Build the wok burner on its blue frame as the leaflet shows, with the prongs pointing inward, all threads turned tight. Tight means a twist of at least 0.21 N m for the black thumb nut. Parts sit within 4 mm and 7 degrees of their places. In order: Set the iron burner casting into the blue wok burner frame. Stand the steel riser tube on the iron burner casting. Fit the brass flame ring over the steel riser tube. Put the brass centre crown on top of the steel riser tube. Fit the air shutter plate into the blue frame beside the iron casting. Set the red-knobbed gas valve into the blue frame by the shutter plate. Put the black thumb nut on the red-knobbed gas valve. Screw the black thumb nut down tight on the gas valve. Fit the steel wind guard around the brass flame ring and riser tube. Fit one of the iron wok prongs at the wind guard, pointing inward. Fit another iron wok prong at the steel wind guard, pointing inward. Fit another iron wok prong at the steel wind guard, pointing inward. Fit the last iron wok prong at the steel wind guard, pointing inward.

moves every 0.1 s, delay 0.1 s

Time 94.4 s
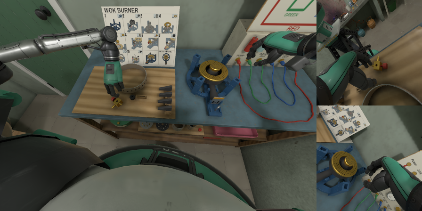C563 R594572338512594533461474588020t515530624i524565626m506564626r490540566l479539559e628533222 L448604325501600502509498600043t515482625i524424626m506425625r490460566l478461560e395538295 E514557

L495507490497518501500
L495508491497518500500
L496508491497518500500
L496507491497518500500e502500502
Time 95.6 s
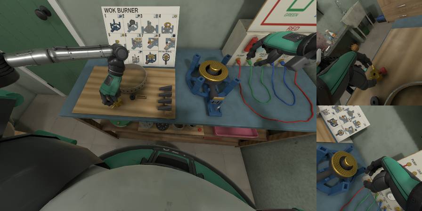C563 R594572338512594533461474589020t515530624i524565626m506564626r490540566l479539559e628533222 L444611317499600494558506581043t515482625i524424626m506425625r490460566l478461560e397540296 E514557

L501514501
L501516501
L500513501t500497500i500504500m500502500
L500509500t500494500i500506500m500505500
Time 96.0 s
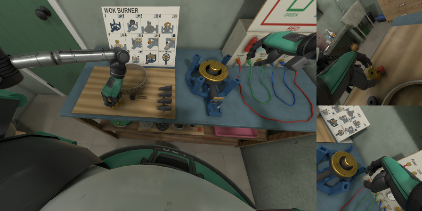C563 R594572338512594533461474589020t515530624i524565626m506564626r490540566l479539559e628533222 L445615317499600493558506581043t515482625i524424626m506425625r490460566l478461560e398541296 E514557

Li500506500
L500501500t500495500i500506500m500504501
Lt500501500i500507500m501505500
Lt500498499i500503499m501501499
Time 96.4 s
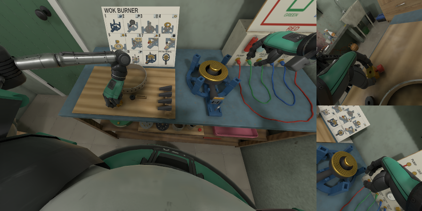C563 R594572338512594533461474588020t515530624i524565626m506564626r490540566l479539559e628533222 L445617317499600493558506581034t515478625i524430626m506429626r490460566l478461560e398542297 E514557

Lt501490498i499505498m500503498r500500499l501500499
L501498500501499500500t502481496i498507498m500505498r500500497l501500497
L507488499501496500500t502477494i498510497m500509497
L515477498501492500500t502479494r500500497l501500497
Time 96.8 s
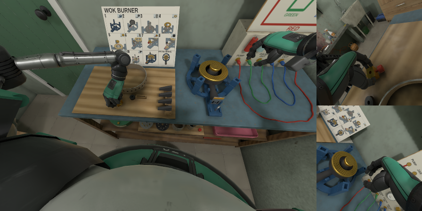C563 R594572338512594533461474589020t515530624i524565626m506564626r490540566l479539559e628533222 L445618317500600494557505582032t515477624i524431626m506430625r490460565l479461559e398542297 E514557

L526474497500487500500t502480495i498512497m500510497r500500497
L535478496500484500500r500500497l500500498
L539482496501482500500r500500497l500500498e514498512
L539484496501481500500e513498511
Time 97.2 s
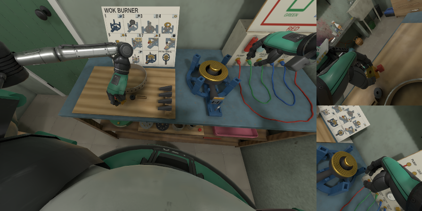C563 R594572338512594533461474588020t515530624i524565626m506564626r490540566l479539559e628533222 L454609316500600495543505590031t515476624i524431626m506430625r490460561l479461555e401541299 E514557

L538487496501480500500r500499497l500499498e513499510
L538489495500480499500e513501509
L539489496501481499500
L539490496501481499500r499499499l500499498
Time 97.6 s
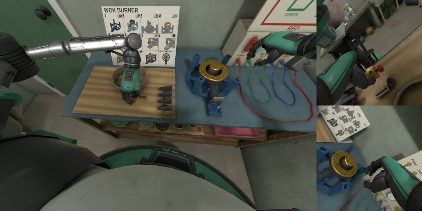C563 R594572338512594533461474589020t515530624i524565626m506564626r490540566l479539559e628533222 L470603315501600496518504598031t515476624i524431626m506430625r490459558l479460553e406541303 E514557

L539491496500481500500
L538491495500481499500
L538492495501481499500r500499499l500499500
L538492495501481499500e512499507
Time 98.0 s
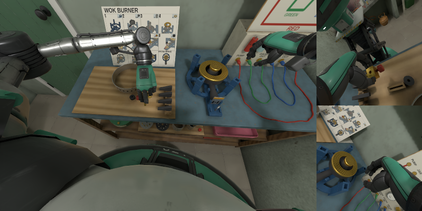C563 R594572338512594533461474589020t515530624i524565626m506564626r490540566l479539559e628533222 L486600313502600496491504600031t515476624i524431626m506430625r490458557l478459551e412542307 E514557

L538493496500481499500e513498507
L538493496500480499500
L539493496500480499500
L538494495500481499500
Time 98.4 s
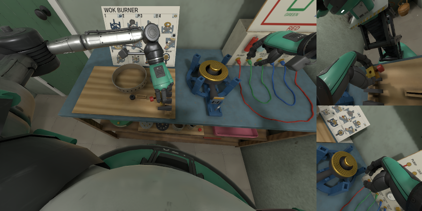C563 R594572338512594533461474588020t515530624i524565626m506564626r490540566l479539559e628533222 L501597312503600497464504593031t515476624i524431626m506430625r490458556l478458551e417542309 E514557

L538495496501481499500
L538495496501481499500e515498506
L539495496501481499500e516497506
L538495496500481499500e517497506
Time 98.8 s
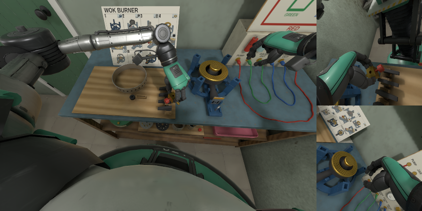C563 R594572338512594533461474589020t515530624i524565626m506564626r490540566l479539559e628533222 L517595310504600498441504581031t515476624i524431626m506430625r490458556l478458551e423543312 E514557

L538496496500481499500e517498505
L538496496501481499500e519497505
L539496496501481498500e520496505
L539498496500481498500e521495505
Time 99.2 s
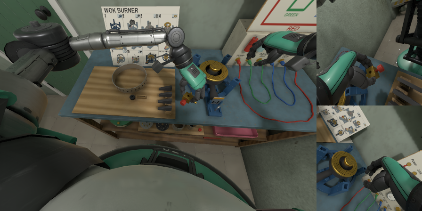C563 R594572338512594533461474588020t515530624i524565626m506564626r490540566l479539559e628533222 L533593308504600499422504562031t515476624i524431626m506430625r490458556l478458551e431542314 E514557

L538499496500481498500
L538498496501481499500
L538500496501480499500
L539501496501480498500
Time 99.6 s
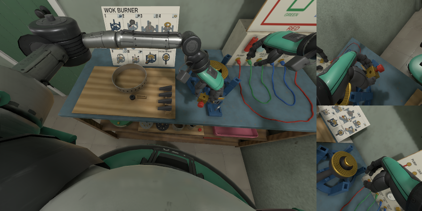C563 R594572338512594533461474589020t515530624i524565626m506564626r490540566l479539559e628533222 L548593306506600500408505539031t515476624i524431626m506430625r490458556l478458551e441540316 E514557

L539504496500481498500e531493501
L537506496500482498500
L531511498500484499500
L522513498501488499500
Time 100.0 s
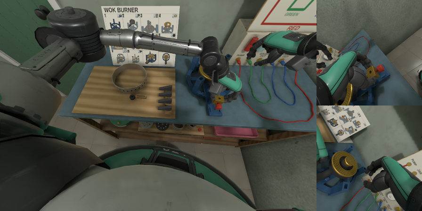C563 R594572337512594533461474589020t515530624i524565626m506564626r490540566l479539559e628533222 L564594305507600500401507513031t515476624i524431626m506430625r490458556l478458551e453537317 E514557

L512510499
hold
hold
hold
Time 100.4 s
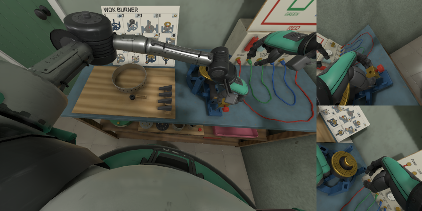C563 R594571338512594533461474589020t515530624i524565626m506564626r490540566l479539559e628533222 L570598304507600501400507503031t515476624i524431626m506430625r490458556l478458551e459539316 E514557

hold
L498504500499500501500
L497507499499501502500
L497508499499501502500
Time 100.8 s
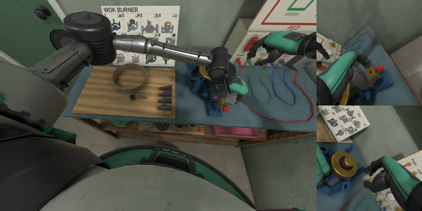C563 R594571338512594533461474588020t515530624i524565626m506564626r490540566l479539559e628533222 L570598304507600501400507503031t515476624i524431626m506430625r490458556l478458551e459539316 E514557

L499504500
L500504500
L500504500
L500503499
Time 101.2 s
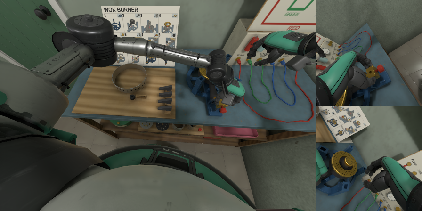C563 R594572338512594533461474589020t515530624i524565626m506564626r490540566l479539559e628533222 L569601304505600500400505504031t515476624i524431626m506430625r490458556l478458551e460540315 E514557

hold
hold
hold
L500508500
L500518500
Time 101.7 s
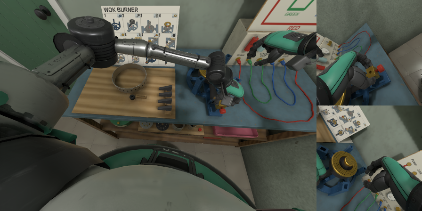C563 R594572338512594533461474589020t515530624i524565626m506564626r490540566l479539559e628533222 L570602304506600500400505504031t515476624i524431626m506430625r490458556l478458551e460541315 E514557

L499524500
L499522500e503508497
L500515500
L500508500t501484496i499509498m500507498
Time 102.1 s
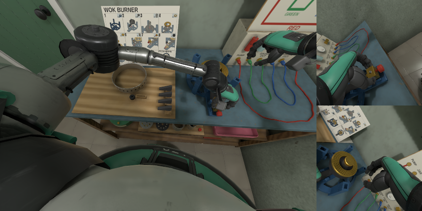C563 R594572338512594533461474589020t515530624i524565626m506564626r490540566l479539559e628533222 L569609304505600500400505504031t515476624i524431626m506430625r490458556l478458551e460545314 E514557

Lt500495499i500503499m500502499
Lt500501500i500499500m500499500
Lt500501500i500498500m500499500
Lt500501500i500498500m500498500
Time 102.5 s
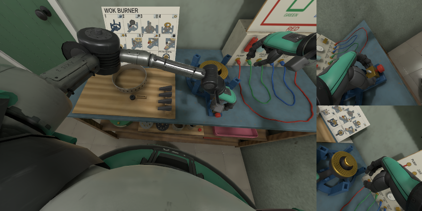C563 R594572338512594533461474588020t515530624i524565626m506564626r490540566l479539559e628533222 L570613304506600500400506504033t515478624i524430626m506429625r490458556l478458551e461546314 E514557

Lt500502500i500498500m500497500
Lt500503500i500497500m500497500
hold
hold
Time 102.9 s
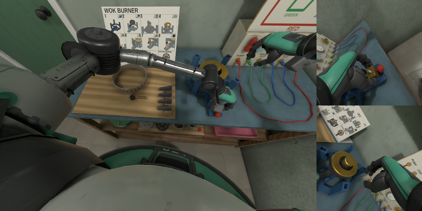C563 R594572338512594533461474588020t515530624i524565626m506564626r490540566l479539559e628533222 L570613304506600500400506504037t515480624i524428626m506427625r490458556l478458551e461546314 E514557

L497482501
L493465504501499499500
L483457510504498497500i499499500r500501502l500501501
L471460516506497496500r500501504l501502505
